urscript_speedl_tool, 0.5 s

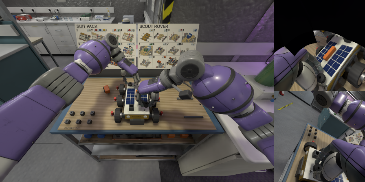R 40 336 263, 0 100 2, -96 -1 28, 17, tips 15 31 125, 24 63 125, 6 63 125, -10 43 56. L -38 362 428, 0 100 1, -94 -1 35, 35, tips 15 -22 125, 23 -72 125, 7 -72 126, -10 -40 66. Base. Head 0 45. Camera 1322, 0 70 71, 100 0 0

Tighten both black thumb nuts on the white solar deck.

speedl(in_tool([0.004, 0.003, 0.027, 0.00, 0.00, -0.03]), a=5) # right
rq_move(250) # right
set_thumb([0.000, 0.000, 0.000]) # right
set_index([0.000, 0.000, 0.000]) # right
set_middle([0.000, 0.000, 0.000]) # right
set_ring([0.000, 0.000, 0.000]) # right
speedl(in_tool([0.000, 0.000, 0.000, 0.00, 0.00, 0.00]), a=5) # left
rq_move(162) # left
set_thumb([0.000, 0.000, 0.000]) # left
set_index([0.000, 0.000, 0.000]) # left
set_middle([0.000, 0.000, 0.000]) # left
set_ring([0.000, 0.000, 0.000]) # left
set_base([0.000, 0.000, 0.000])
set_head([0.00, 0.00])
